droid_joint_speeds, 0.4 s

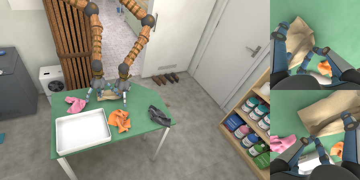R joints -85 67 127 83 -64 -48 -31, 498 122 911, 10 0 -100, 95 28 9, 0, tips 0 -9 182, 116 0 177, 0 8 183, -116 0 177. L joints 60 61 -128 93 53 -59 -44, 532 304 898, 0 0 -100, 14 99 0, 0, tips 0 1 177, 116 0 177, 0 -18 176, -115 0 177. Torso joints 675. Base. Camera 1378 15 1860, -64 30 -70, 34 94 9

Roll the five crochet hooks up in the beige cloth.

[-0.02, -0.01, -0.03, 0.01, 0.01, -0.06, -0.14, 1.00, 0.000, 0.000, 0.000, 0.000, 0.000, 0.000, 0.000, 0.000, 0.000, 0.000, 0.000, 0.000, 0.10, 0.04, -0.04, 0.17, -0.04, -0.07, 0.10, 1.00, 0.000, 0.000, 0.000, 0.000, 0.000, 0.000, 0.000, 0.000, 0.000, 0.000, 0.000, 0.000, 0.000, 0.000, 0.000, 0.000]
